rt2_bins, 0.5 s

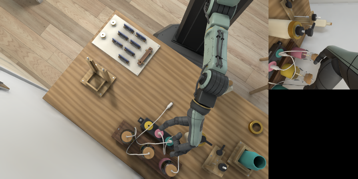R 631 48 195, 62 -56 -55, 64 76 -6, 52, tips 19 10 148, 19 109 150, 8 53 89, -13 49 79. Camera 669 -71 1032, -17 -9 -98, -46 89 0

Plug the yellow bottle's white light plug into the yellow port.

0 90 115 84 171 177 156 196 130 140 114 130 114 112 128 128 128 128 128 128
